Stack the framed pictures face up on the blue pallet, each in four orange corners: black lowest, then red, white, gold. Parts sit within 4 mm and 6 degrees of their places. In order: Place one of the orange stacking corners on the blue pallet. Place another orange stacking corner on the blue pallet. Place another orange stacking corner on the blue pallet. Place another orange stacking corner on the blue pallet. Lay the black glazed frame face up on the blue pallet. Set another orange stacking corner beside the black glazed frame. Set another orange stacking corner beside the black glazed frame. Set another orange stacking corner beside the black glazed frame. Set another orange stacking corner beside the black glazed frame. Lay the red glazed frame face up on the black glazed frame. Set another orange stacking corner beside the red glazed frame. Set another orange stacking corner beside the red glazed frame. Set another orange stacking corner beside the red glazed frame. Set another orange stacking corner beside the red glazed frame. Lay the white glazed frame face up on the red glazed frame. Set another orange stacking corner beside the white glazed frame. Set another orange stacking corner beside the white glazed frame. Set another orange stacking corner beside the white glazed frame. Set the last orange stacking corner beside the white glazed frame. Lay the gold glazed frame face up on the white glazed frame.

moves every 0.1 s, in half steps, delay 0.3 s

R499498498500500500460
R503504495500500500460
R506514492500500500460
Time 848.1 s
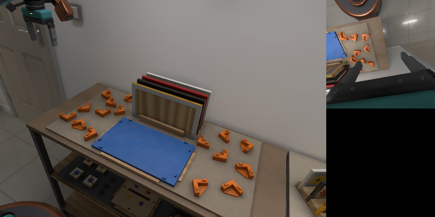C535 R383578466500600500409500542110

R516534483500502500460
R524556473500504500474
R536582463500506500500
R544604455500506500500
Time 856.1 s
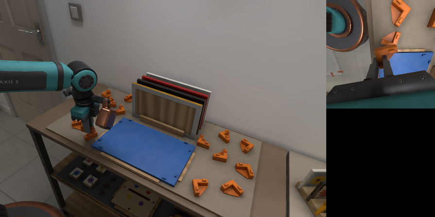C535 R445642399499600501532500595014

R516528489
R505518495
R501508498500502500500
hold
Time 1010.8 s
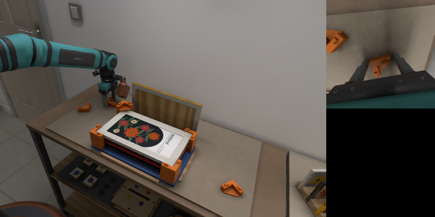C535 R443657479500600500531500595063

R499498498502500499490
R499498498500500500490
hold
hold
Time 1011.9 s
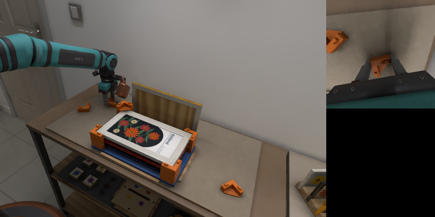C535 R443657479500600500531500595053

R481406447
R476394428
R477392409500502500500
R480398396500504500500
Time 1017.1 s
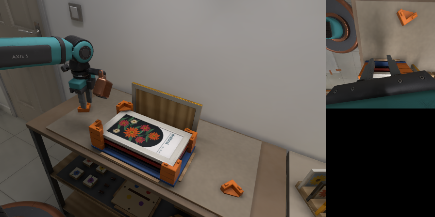C535 R432627428501600499519501598036

R444570592502468501500
R457566570502476501500
R472554543
R485536523
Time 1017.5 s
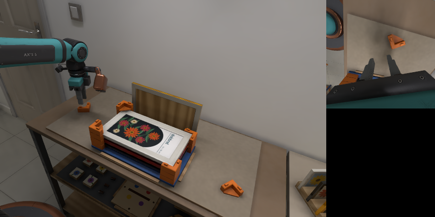C535 R419638450501600499494501600036

R493518506
R498508501
R499502498
hold
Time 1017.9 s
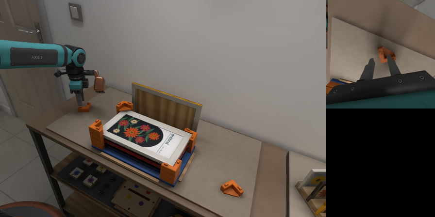C535 R414647457500600500486500599036

hold
R499508498
R499518498
R499536498
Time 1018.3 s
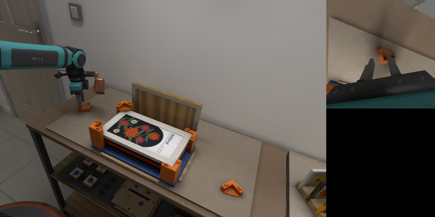C535 R414648457500600500486500599036

R499544498
R499542498
R499530498
hold
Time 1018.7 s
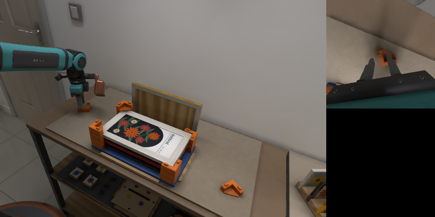C535 R414651457500600500486500599036

R499504498
R499500498
R499498498500500500464
hold
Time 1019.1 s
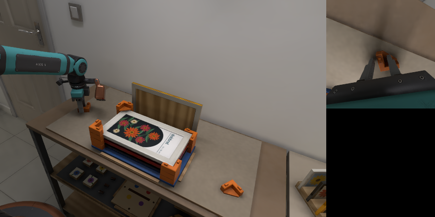C535 R414656457500600500486500599036

hold
hold
hold
hold
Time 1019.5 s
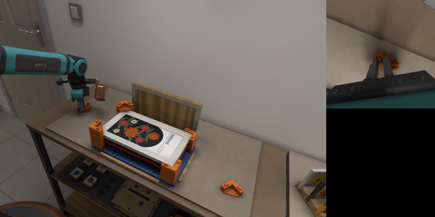C535 R414656457500600500486500599014

R501488498
R503476495
R510450485
R521428471
R539408452
R553400436
R568400423
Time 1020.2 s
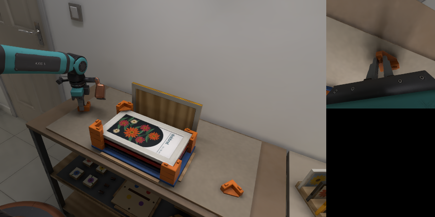C535 R415654456500600500486500599014

R576408415
R586418410
R592428404
R598438403
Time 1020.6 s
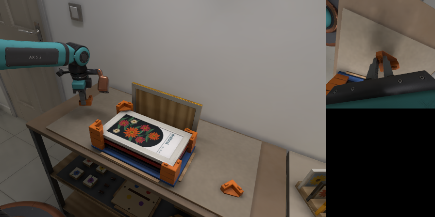C535 R423639448500600501486499599014

R601446400
R603454399
R605460399
R607466398498504499500
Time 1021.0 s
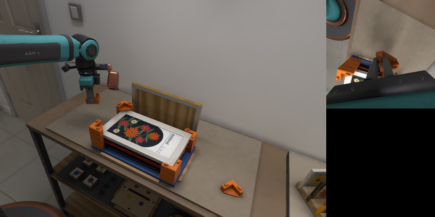C535 R439625431499600501486499599014

R609474398498508499500
R609480398498516499500
R611484397499524498500
R611490397499532498500
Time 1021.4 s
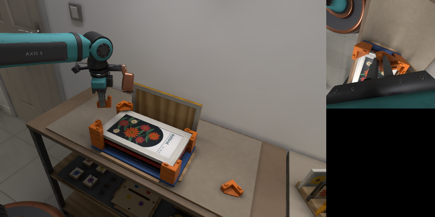C535 R456619415499600501487499599014

R613494397499538498500
R613500399498542499500
R613506399498546499500
R614510401498546499500
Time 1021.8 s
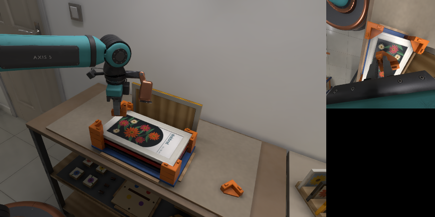C535 R474616399499600501500499600014

R614518401498544499500
R613524403498540499500
R609534406499534498500
R601542414499526498500
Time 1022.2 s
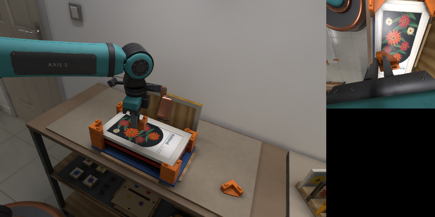C535 R490617385499600501522500598014

R589548424500518500500
R568548444
R544544463
R521534480
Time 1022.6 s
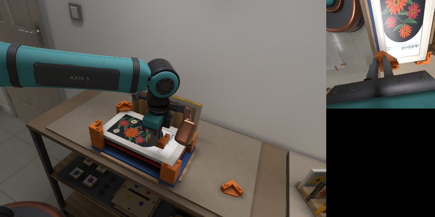C535 R508622369500600501541500591014

R508522492
hold
hold
hold
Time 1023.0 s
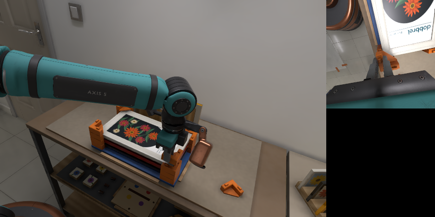C535 R518630362499600500545500589014

R498498499
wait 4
R496496501
hold
hold
R496502499
R494506500500502500500
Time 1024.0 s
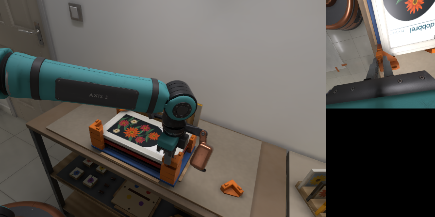C535 R518631362500600500545500589014

R494512500
R496516499
R498516499
R498514499
